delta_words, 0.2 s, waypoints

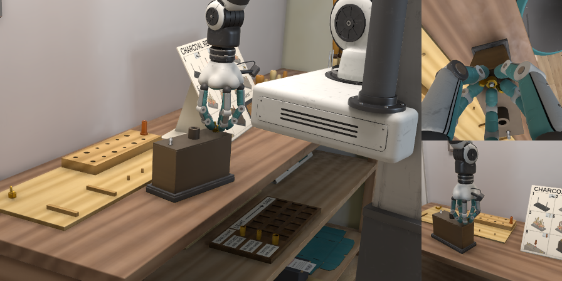R 43 440 1598, 0 100 0, -33 1 -94, 24, tips 0 -20 147, 19 -7 147, 13 16 147, -12 16 147, -20 -5 147. Base. Camera 580, 2 29 96, 100 -6 0

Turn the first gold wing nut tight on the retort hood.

R right 1 near 3 cw 27 close 1t500500500i500500500m500501500r500499500l502499499 B500500500
